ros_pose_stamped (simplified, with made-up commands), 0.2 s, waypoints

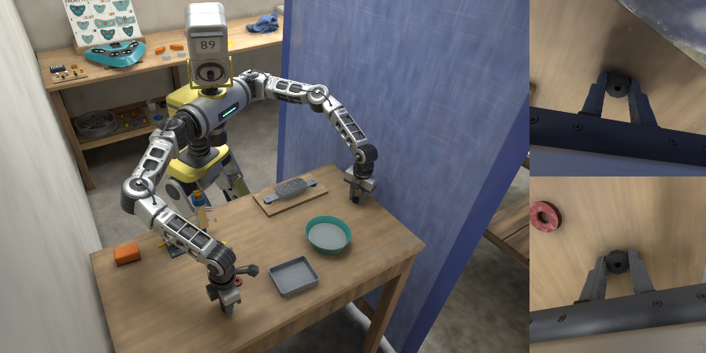R 461 -492 836, 0 0 -100, 90 -44 0, 28. L 595 134 836, 0 0 -100, 99 -13 0, 29. Base. Camera 870 -921 1801, -42 64 -64, 83 55 1
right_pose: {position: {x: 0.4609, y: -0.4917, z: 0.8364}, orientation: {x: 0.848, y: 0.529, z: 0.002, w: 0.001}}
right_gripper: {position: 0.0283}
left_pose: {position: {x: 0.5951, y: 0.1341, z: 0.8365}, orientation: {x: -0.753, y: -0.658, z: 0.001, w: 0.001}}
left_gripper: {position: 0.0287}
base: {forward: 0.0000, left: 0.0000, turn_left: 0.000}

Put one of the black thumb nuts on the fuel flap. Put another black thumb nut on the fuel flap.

right_gripper: {position: 0.0000}
left_pose: {position: {x: 0.5950, y: 0.1341, z: 0.8365}, orientation: {x: -0.753, y: -0.658, z: 0.001, w: 0.001}}
left_gripper: {position: 0.0000}
